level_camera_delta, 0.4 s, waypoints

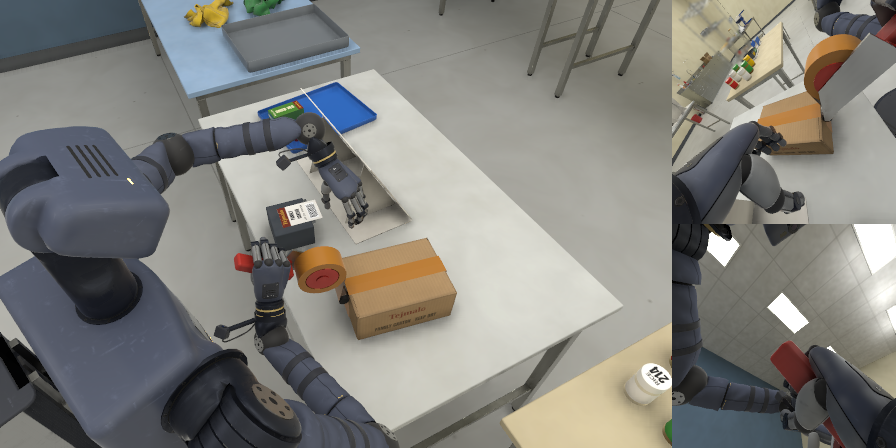R -188 737 628, -22 -27 94, 28 -94 -20, 0, tips -4 19 121, 20 36 76, 5 31 74, -7 22 71, -18 24 77. L -12 832 777, 0 100 0, -72 0 70, 72, tips 15 -3 124, 21 -90 126, 4 -90 125, -13 -91 122, -27 -91 109. Base. Camera 1024, -2 75 67, 100 3 0

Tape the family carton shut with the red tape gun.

R508515503498500500500t496505499i500499496m500500497r500500497l503501500 L500500500500500500499t499500500i500500500m500500500r500501500l500498499 B500500500
